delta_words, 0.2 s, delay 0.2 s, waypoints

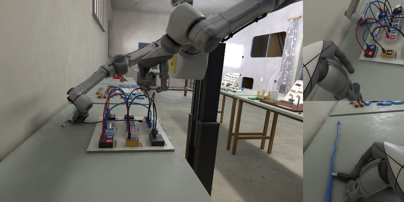R -464 396 1185, -59 80 11, 19 0 98, 1, tips 18 37 122, 19 63 123, 7 47 80, -11 44 71. L 11 96 643, 0 100 0, 81 0 -59, 12, tips 16 -30 122, 18 -71 124, 7 -47 80, -11 -43 71. Base. Camera 400, 1 20 98, 100 -5 0

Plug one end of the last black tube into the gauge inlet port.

R down 3 tipaway 0 close 1t500506501i500492500m500500500r500500500 L left 1 tipaway 0 open 1t501500500i500500500m500500500r500500499 B500500500
